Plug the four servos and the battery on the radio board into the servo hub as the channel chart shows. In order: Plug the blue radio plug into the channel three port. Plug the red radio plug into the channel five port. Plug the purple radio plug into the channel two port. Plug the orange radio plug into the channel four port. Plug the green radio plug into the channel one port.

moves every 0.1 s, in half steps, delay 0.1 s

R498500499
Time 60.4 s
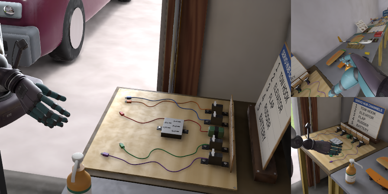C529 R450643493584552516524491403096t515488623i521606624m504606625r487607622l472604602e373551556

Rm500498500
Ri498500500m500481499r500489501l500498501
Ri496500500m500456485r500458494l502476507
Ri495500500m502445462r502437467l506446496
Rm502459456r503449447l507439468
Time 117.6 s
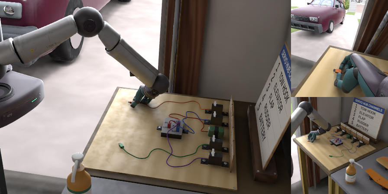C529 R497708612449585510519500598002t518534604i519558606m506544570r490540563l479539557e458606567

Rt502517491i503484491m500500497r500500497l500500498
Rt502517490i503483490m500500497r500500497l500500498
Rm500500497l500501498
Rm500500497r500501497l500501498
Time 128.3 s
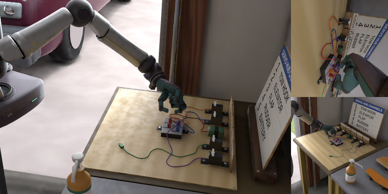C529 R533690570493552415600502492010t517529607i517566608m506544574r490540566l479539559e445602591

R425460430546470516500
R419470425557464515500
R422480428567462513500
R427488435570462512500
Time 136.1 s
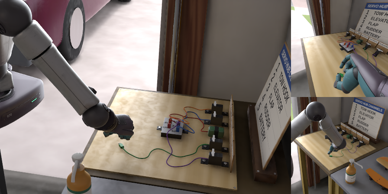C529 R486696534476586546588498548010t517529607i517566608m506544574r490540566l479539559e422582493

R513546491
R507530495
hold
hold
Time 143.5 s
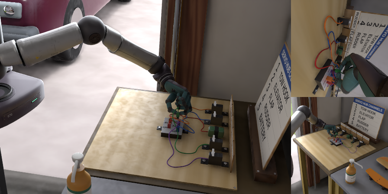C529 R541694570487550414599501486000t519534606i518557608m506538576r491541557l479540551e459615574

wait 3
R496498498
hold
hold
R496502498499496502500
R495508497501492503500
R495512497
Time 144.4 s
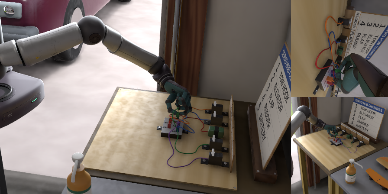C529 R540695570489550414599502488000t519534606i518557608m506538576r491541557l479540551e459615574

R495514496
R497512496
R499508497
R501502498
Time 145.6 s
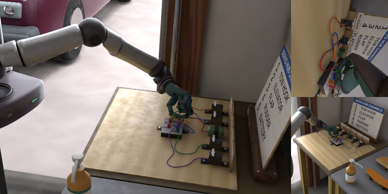C529 R542697570490550414599502489000t519534606i518557608m506538576r491541557l479540551e460617573

R498502499
R498506499
R496506498
R496506498
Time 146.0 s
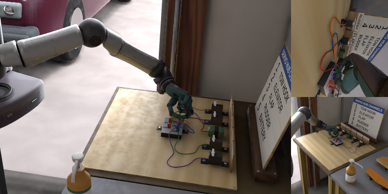C529 R542697569490550414599502489000t518535606i518557608m506538576r491541557l479540551e460617574

hold
hold
hold
hold
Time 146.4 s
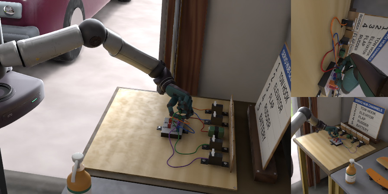C529 R542697570490550414599502489000t518535606i518557608m506538576r491541557l479540551e460618574

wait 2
Rm500499505
Rm500503510
Rm500504510
Rm499505510
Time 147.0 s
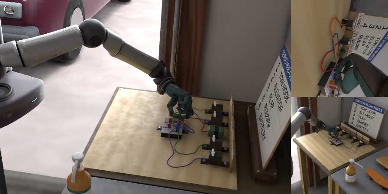C529 R543697570490550414599502489000t518535606i518557608m506539582r491541557l479540551e460618574

Rm499505509
Rm499504508
Rm500503507
Rm500501506
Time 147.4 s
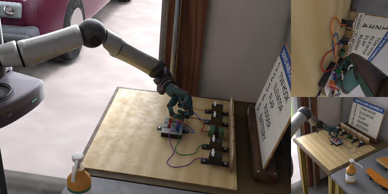C529 R543697570490550414599502489000t518535606i518557608m505543592r491541557l479540551e460618574

hold
hold
hold
Rm500495501
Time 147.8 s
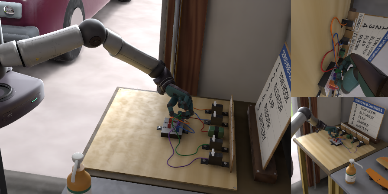C529 R543697569490550414599502489000t518535606i518557608m505543596r491541557l479540551e460618574

hold
Rm500496501
Rm500498503
Rm500499504
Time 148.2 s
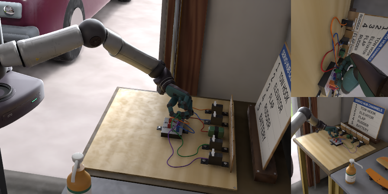C529 R542697569490550414599502489000t518534606i518557608m506538599r491541557l479540551e460618574

Rm500499504
hold
hold
hold
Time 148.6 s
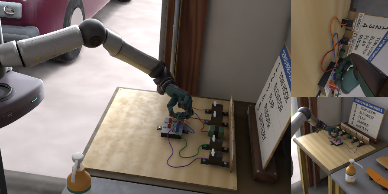C529 R542697569490550414599502489000t518534607i518557609m506538601r491541557l479540551e460618574

hold
R496506500
R496510500
R496516500
R494520499
R494522499
R494520499
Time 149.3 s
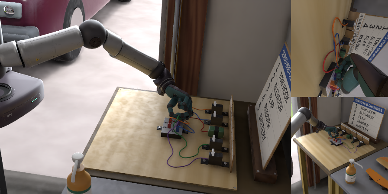C529 R542699570490550414599502489000t518534606i518557609m506538601r491541557l479540551e460619574

R496516498
hold
hold
hold
R496506498t499492500i499508499m500505474r499499509l500499507
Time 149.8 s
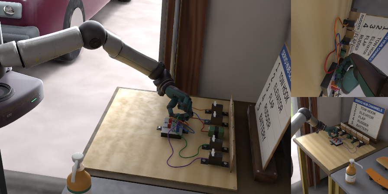C529 R542699570490550414599501489000t518534607i518557609m506538601r491541557l479540551e460620574

R496498498t498477502i497527500m500510468
R498494499t496474502i496531501
R498484499t498485502i497524501m500503495r500500502l500500503
R497486501i499504501
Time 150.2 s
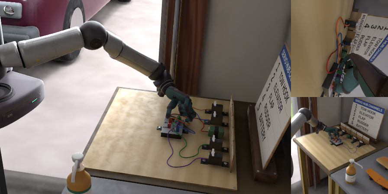C529 R543699570490550414599502489040t514511608i515586609m506547570r490540566l478539559e460619574

R496488503t501502501i500495501
R498484508m500498502
R500476513
R500464522
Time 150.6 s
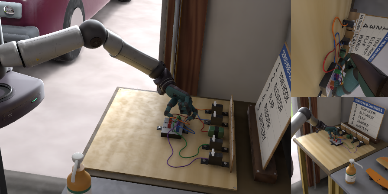C529 R543698570490550414599502489035t515513609i515581610m506544574r490540566l478539560e460618574

R501452530
R499440538507500499500
R492428543515500496500
R478412549525500494500
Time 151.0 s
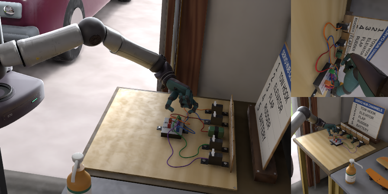C529 R543689576490552415599502489034t515513609i515581610m506543574r490540566l478539560e458614575

R460404554531500495500
R441404551533500496500
R428410547531500495500
R422422540529500496500e452398474
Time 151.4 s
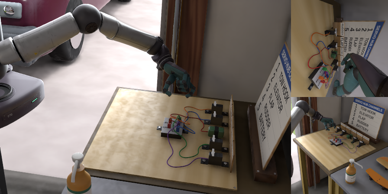C529 R538677584492564424599501490034t515513609i515581610m506543574r490540566l478539560e453599571

R424432532524500496500
R431446526521500497500
R443456521517502497500
R460470514
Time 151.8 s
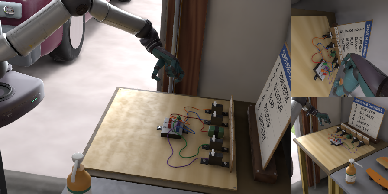C529 R527667589494574433600500490034t515513609i515581610m506543574r490540566l478539560e446585567

hold
R490492502503500499500
hold
hold
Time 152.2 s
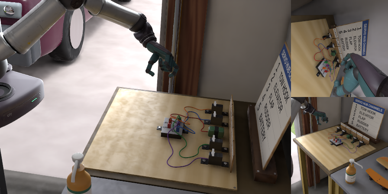C529 R523665591494576436599500490034t515513609i515581610m506543574r490540566l478539560e445583566

R496498498
hold
hold
hold
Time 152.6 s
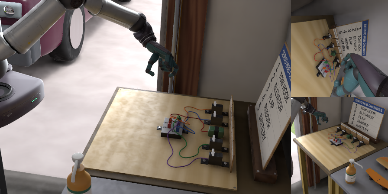C529 R523665591494576436599499490034t515513609i515581610m506543574r490540566l478539560e444583566

hold
hold
hold
hold
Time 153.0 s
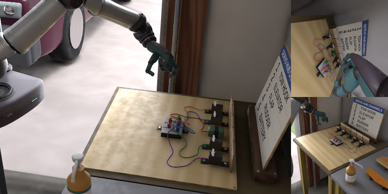C529 R523665591494576436599499490034t515513609i515581610m506543574r490540566l478539560e444583566

done
